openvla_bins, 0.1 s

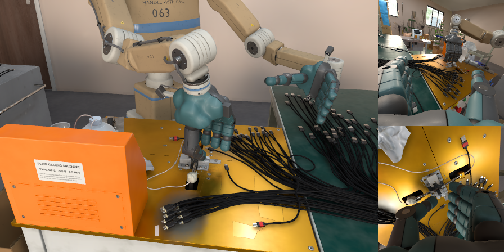R 40 53 779, 12 76 64, 50 -61 62, 27, tips 0 -23 179, 43 30 183, 14 30 183, -14 30 183, -43 30 183. L 336 -100 931, -67 39 -63, -73 -48 49, 156, tips 0 97 180, 43 -93 183, 14 -93 183, -14 -93 183, -43 -93 183. Camera 1240, 1 -89 -45

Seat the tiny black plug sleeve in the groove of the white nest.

127 119 125 118 131 122 101 128 124 127 128 132 128 128 132 128 128 132 128 128 132 128 128 128 128 128 128 128 255 128 128 128 128 128 128 128 128 128 128 128 128 128 128 128
